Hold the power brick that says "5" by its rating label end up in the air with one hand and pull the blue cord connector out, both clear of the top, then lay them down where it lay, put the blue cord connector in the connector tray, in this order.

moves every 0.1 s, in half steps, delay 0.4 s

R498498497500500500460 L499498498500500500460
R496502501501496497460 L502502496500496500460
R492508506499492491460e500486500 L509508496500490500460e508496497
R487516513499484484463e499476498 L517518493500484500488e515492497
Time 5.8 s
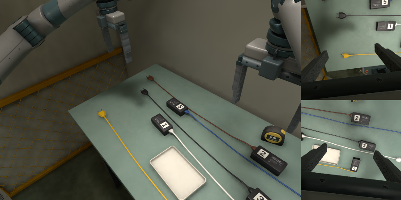C541 R561597338500600500563500422128e549564261 L461596432500600500563500422128e382561428

R482520517499478477500e499470498 L524524493497476499500e517486496
R478524522498472472500e496468501 L531530492497470499500e522486497
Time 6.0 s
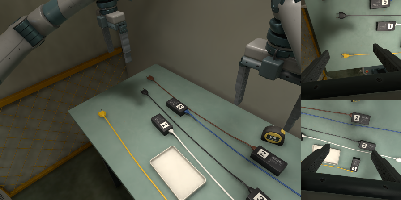C541 R561597338500600500563500422099e549564261 L461597432500600500563500423105e382561428

R478528524499470469500e495460503 L536534493497466499500e530484495
R477528527498468468500e493454507 L541538492497464499500e529486493
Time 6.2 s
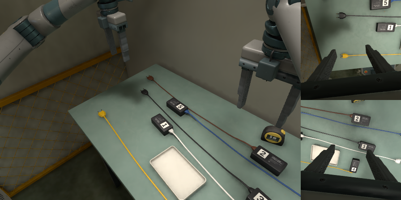C541 R560598338503600499565497424071e549563260 L462598432500600500566500425078e382561428

R475530528498468468500e492468513 L541540492497462499500e532492493
R475530528498468468500 L541540492497462499500
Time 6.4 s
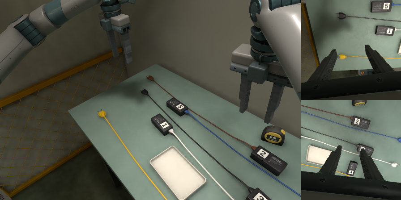C541 R558600340511599499570492429050e549560260 L464600432500600499571499430078e383560427

R474530529498468468500 L541540492497462499500
R474530529498466468500 L541540492497462499500
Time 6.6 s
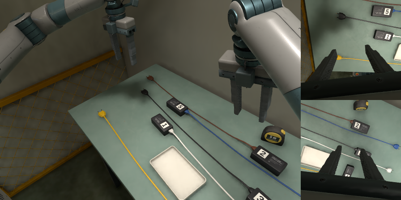C541 R556602343520598500575484436050e549557260 L468603431500600498578499438078e385558427

R472528530498466468500 L541540492497464499500
R472528530498468468500 L541540492497464499500
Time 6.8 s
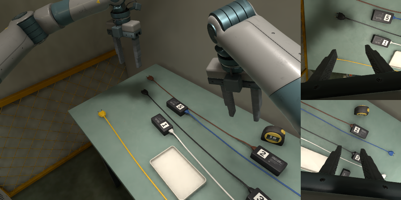C541 R554605345530595502579476444050e548553260 L471607431500600497585498448078e387557427

R472526530498468468500 L539540491497462499500
R472526530498468468500 L541540492497462499500
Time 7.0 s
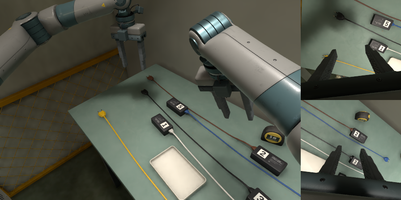C541 R553607348537593504581470450050e548553262 L474610431500600496589498455078e390558426

R473526532496468469500 L541540492498462501500
R473526532498468468500 L542538491500462500500
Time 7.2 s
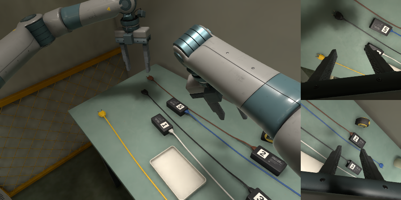C541 R550611351548587509583459461050e547553264 L479615430501600495595498468078e393560426

R472526533498468468500 L542540491499462498500
R469526533498466468500e486508533 L541540492497462499500
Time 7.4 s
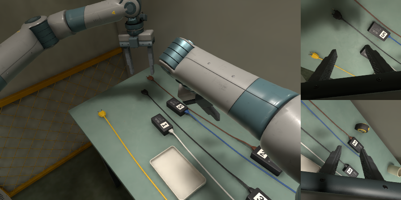C541 R548613354555582513581450469050e546554267 L482619430501600494598498480078e396561425

R469526533498466468500 L541540492497462499500
R469526533498468468500 L539540491497464499500
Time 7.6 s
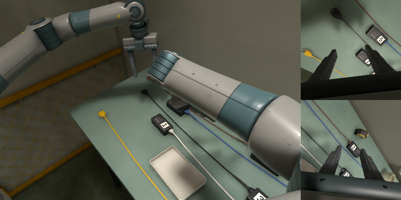C541 R545616357561577518579442478050e545555270 L486622429501600493600498491078e400563425

R469526533498468468500 L541540492499464498500
R467526534498468468500 L541538492497464499500
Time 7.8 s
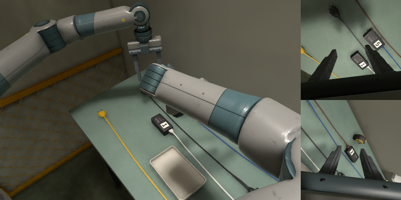C541 R543618360567571524574435486050e544556273 L490626429502600493600498503078e403565424

R467526534498468468500 L541540492497462499500
R467526534498466468500 L542540491497462499500
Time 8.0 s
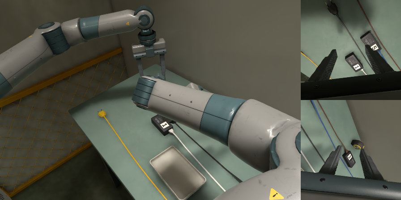C541 R540621363571564531568427494050e542557276 L493630429503600492599498515078e406567423

R467526534498466468500e485528529 L541540492498462501500
R468524531498468468500e486530526 L541538492498464501500
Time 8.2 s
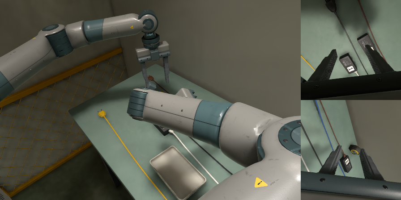C541 R537623366573557537561421501050e541558279 L497634428504600492597498526078e409569422

R467522529497470471500e483526528 L536532493500468500500e534516480
R471518524498474475500 L530526495499472498500
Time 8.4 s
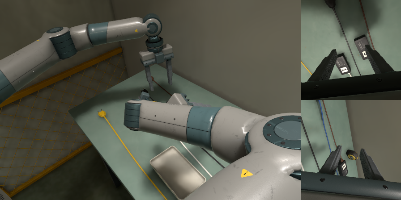C541 R535625369575551542555416505050e539560283 L500636428505599491594499534078e412571421

R476514521498480479500 L523520495499478498500
R482510512500486486500 L514514496499486498500
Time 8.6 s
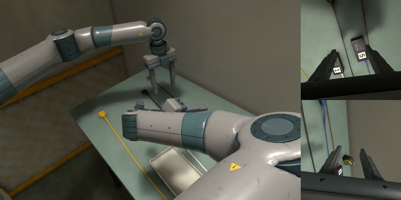C541 R532628373574543552543410512050e538562285 L504641427505599490588500547078e416573419

hold
hold
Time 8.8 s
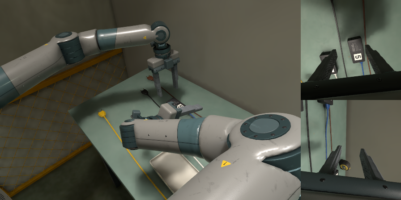C541 R529630376573536558533407516050e536564288 L508644427506599491583500556078e419575417

L501498497
hold
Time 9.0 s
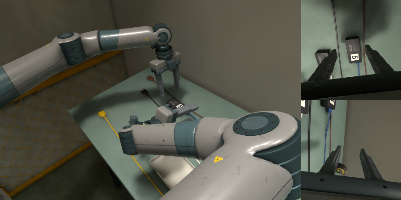C541 R527632378572532562526405519050e535565290 L510646427507599490579500561078e421575417

R501498497
hold
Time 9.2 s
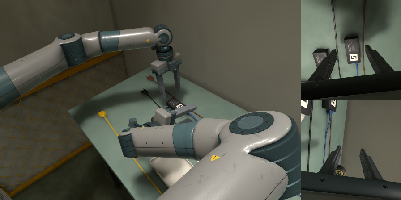C541 R526632378571530564524405519050e534566291 L510647427508599490578500563078e421576416

L498496497
R502496496 L498494494
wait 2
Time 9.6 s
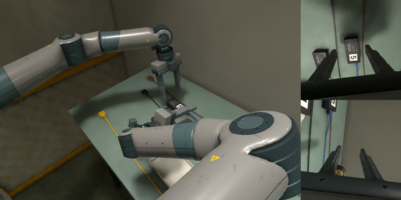C541 R526632378571531564524405519050e534566291 L511647427508599491578500562078e421576416

hold
L498500497500500500494
L499512498
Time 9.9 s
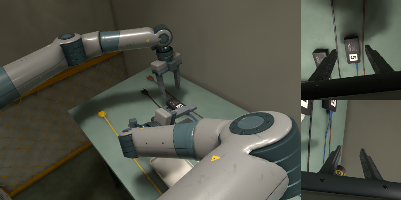C541 R526632378571531564524405519050e534566291 L510647427508599491578500562078e421576416

L498528501501502502500
L501546504501504502500
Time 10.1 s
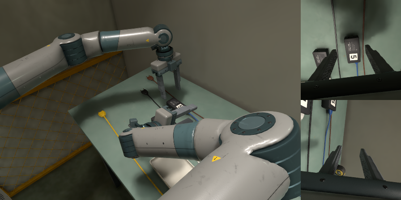C541 R526632378571531564524405519050e534566291 L510647427508599491578500562078e421576416

L503558505500506500500
L502558503
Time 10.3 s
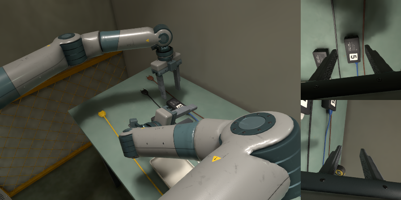C541 R526632378571531564524405519050e534566291 L510647427508599491578500562072e421576416

L500552500502502499500
L499540498
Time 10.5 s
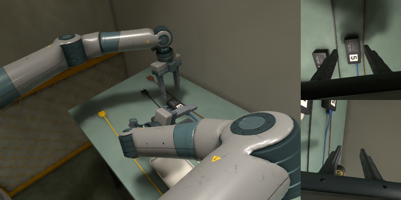C541 R526632378571531564524405519050e534566291 L510648427508599490578500562072e422577416

L499534498
L499520498
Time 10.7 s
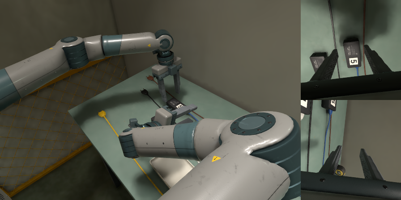C541 R526632378571531564524405519050e534566291 L510652427507599491579500561072e423580415

hold
hold
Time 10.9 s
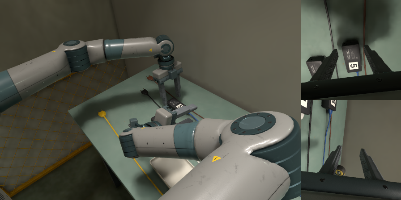C541 R526632378571531564524405519050e534566291 L511659428507599490580500560072e423582415

L498496497500500500460
L498496497500500500460
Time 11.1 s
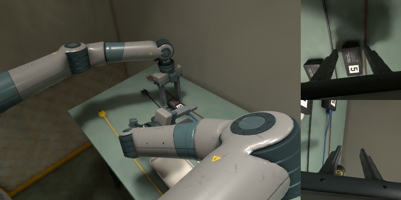C541 R526632378571531564524405519050e534566291 L511662428507599491580500560072e423584414

L499496498500500500460
L499498498500500500490
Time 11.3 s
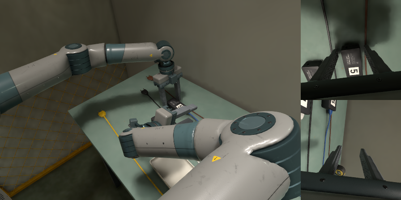C541 R526632378571531564524405519050e534566291 L511664428507599491580500560072e424585414

L499498498500500500490
L499498498500500500490
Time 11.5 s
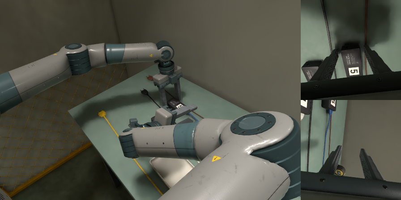C541 R526632378571531564524405519050e534566291 L511664428507599491580500560071e423585414

hold
hold
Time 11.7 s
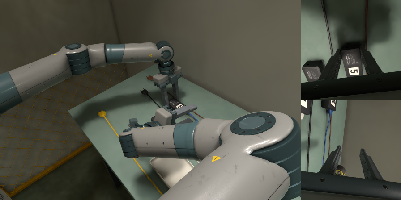C541 R526632378571531564524405519050e534566291 L511664428507599491580500560050e423585414

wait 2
L499478496499500503500
L498458494498500504500
L497428485494498509500
L494408473491498511500
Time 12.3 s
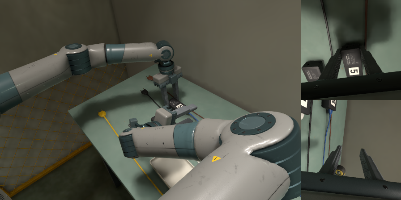C541 R526632378571531564524405519050e534566291 L511664428507599491580500560050e424585414

L492400448487498516500
L490406427483498521500
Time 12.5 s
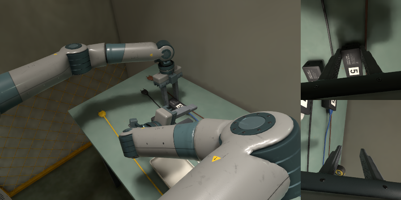C541 R526632378571531564524405519050e534566291 L511663428507599490580501560050e424585414

L489418411480496525500
L489428407480496525500
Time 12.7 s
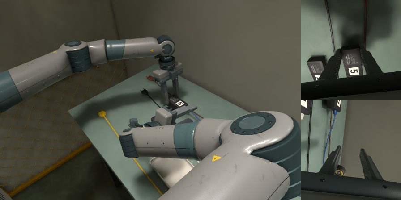C541 R526632378571531564524405519050e534566291 L510656427504599488580504560050e425582414

L489444418485496522500
L491458436488498515500
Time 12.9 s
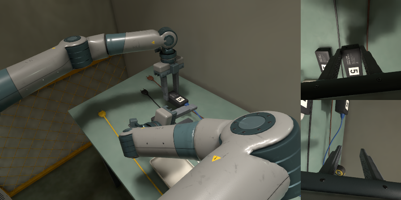C541 R526632378571531564524405519050e534566291 L510648423499599484579510561050e427578413

L493476461492500510500
hold
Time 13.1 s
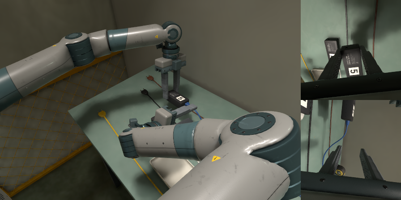C541 R526632378571531564524405519050e534566291 L509641415492597478577520561050e430574411

L498496494498500501500
hold
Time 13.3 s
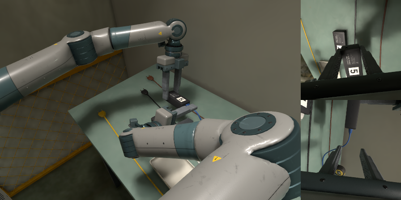C541 R526632378571531564524405519050e534566291 L509637410487596475575526561050e433572409

hold
L498496497
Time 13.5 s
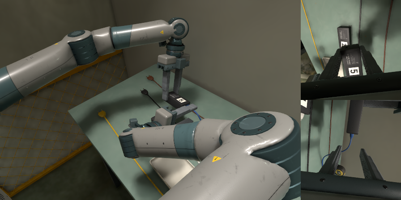C541 R526632378571531564524405519050e534566291 L508635405484595472574530560050e435572408

hold
R501500504500500500469
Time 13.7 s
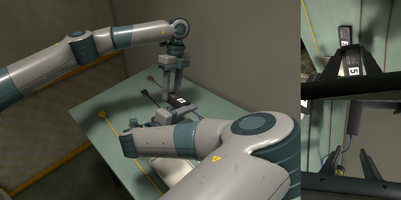C541 R526632378571531564524405519050e534566291 L508635405483594472574531560050e435572408

R502504518
R504510531501502502500
R505514540502502503500
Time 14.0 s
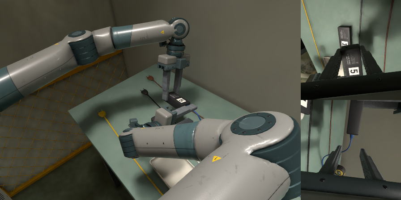C541 R526632378571531564524405519050e534566291 L508635405483595472574531560050e435572408

R503514541502502503500
R497510535e482510524
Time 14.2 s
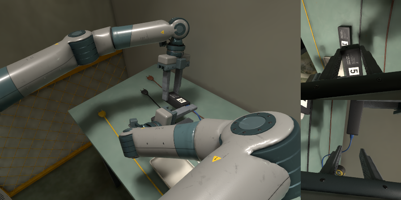C541 R526632378571531564524405519033e534566291 L508635405483595472574531560050e435572408

R490504528e485508524
R489498519e487506520
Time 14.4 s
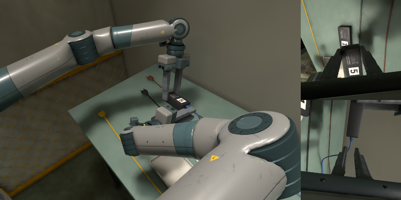C541 R527633381571531563524405519019e534567292 L508634405483595472574531560050e435572408

R491498511e492508510
R494496506e494504506
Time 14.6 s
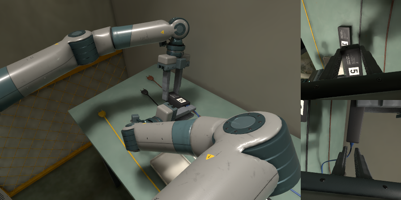C541 R527634385571531563526405518019e532568294 L508635405484595472574531560050e435572408

Re499504506
hold
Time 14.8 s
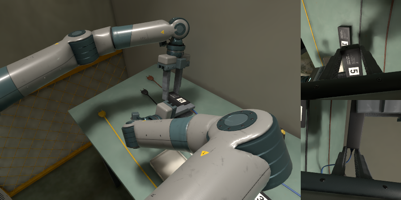C541 R527635388571531563526405518019e531569296 L508634405483595472574531560050e435571408

hold
R496496501501498502480
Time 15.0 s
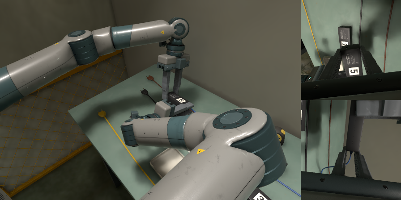C541 R526635389572531563526405518020e530569297 L508635405483595472574531560050e435571408

hold
hold
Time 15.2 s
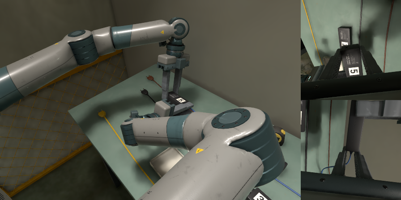C541 R526635389572531562526405518019e529569297 L508635406483595473574531560050e435571408

hold
hold
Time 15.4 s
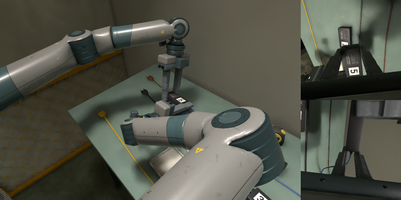C541 R526635389572531562526405518020e529569297 L508635406483595473574531560050e435571408

hold
R499496496
